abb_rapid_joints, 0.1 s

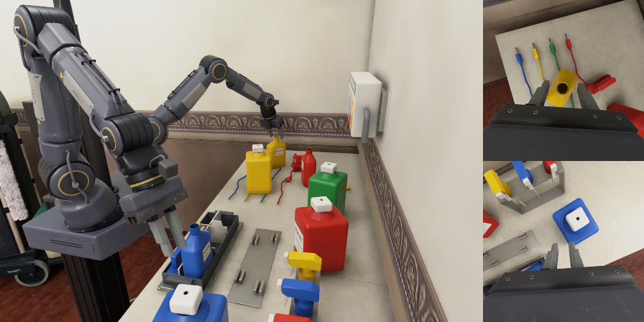R joints -57 21 -80 115 3 32 -3, 438 -340 252, 35 -13 -93, -35 -94 0, 20. L joints 25 40 -37 70 3 34 18, 447 699 173, 17 42 -89, 93 -38 0, 56. Torso joints 583. Base. Camera 707 -747 593, -28 89 -35, 96 28 -4
T_ROB_R: MoveAbsJ [-56.6,20.6,-79.8,115.1,3.2,31.5,-2.6], vmax, fine, tool0;
T_ROB_R: g_MoveTo 20.5;
T_ROB_L: MoveAbsJ [25.4,39.9,-36.7,69.5,2.6,34.0,18.0], vmax, fine, tool0;
T_ROB_L: g_MoveTo 56.1;
Set_torso [582.8];
Set_base [0.0,0.0,0.0];

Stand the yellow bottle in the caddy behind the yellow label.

T_ROB_L: MoveAbsJ [25.6,40.3,-36.5,69.7,2.7,33.3,18.0], vmax, fine, tool0;
Set_base [-0.2,0.0,0.0];
